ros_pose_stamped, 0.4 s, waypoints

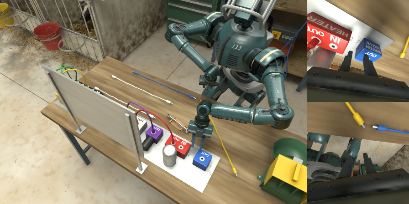R 233 18 912, -26 -33 -91, 79 -61 0, 30. L 521 318 912, 31 29 -91, -68 73 1, 30. Base. Camera 911 725 1889, -26 -59 -76, -88 47 -6
right_pose: {position: {x: 0.2326, y: 0.0185, z: 0.9118}, orientation: {x: 0.877, y: 0.430, z: -0.193, w: 0.096}}
right_gripper: {position: 0.0303}
left_pose: {position: {x: 0.5209, y: 0.3182, z: 0.9122}, orientation: {x: -0.357, y: 0.908, z: 0.082, w: 0.201}}
left_gripper: {position: 0.0304}
base: {forward: 0.0000, left: 0.0000, turn_left: 0.000}

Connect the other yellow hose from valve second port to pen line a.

right_pose: {position: {x: 0.2328, y: 0.0184, z: 0.9117}, orientation: {x: 0.877, y: 0.430, z: -0.193, w: 0.096}}
left_pose: {position: {x: 0.5212, y: 0.3181, z: 0.9121}, orientation: {x: -0.357, y: 0.908, z: 0.083, w: 0.201}}
base: {forward: 0.0455, left: -0.0346, turn_left: 0.237}
